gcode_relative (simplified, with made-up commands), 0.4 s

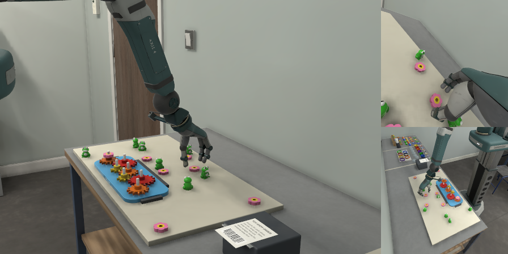R 639 213 49, 0 0 -100, 95 32 0, 50, tips 15 14 125, 24 79 125, 6 80 125. Base. Camera 212 -945 503, 32 91 -27, 94 -34 0

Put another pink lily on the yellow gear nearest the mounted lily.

G91 G1 X0.3 Y0.2 Z-11.7 A0.0 B0.0 C0.0 S37.6
M100 (thumb) 0.0 7.1 0.0
M100 (index) 0.0 -6.1 0.1
M100 (middle) 0.0 -6.7 0.0
